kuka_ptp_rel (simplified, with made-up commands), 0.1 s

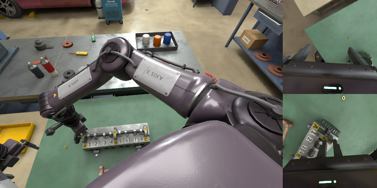R joints 88 -9 -124 64 -58 12 -114, 485 61 140, 0 0 -100, 98 19 0, 17. L joints 12 -5 22 99 -28 -110 35, 480 306 182, 0 0 -100, 50 -87 0, 110. Torso joints 836. Base. Head -36 54. Camera 116 -41 792, 47 -35 -81, -59 -81 0

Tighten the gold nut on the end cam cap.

R: PTP_REL {A1 1.47, A2 -0.64, A3 -2.37, A4 1.14, A5 2.20, A6 1.60, A7 -9.69}
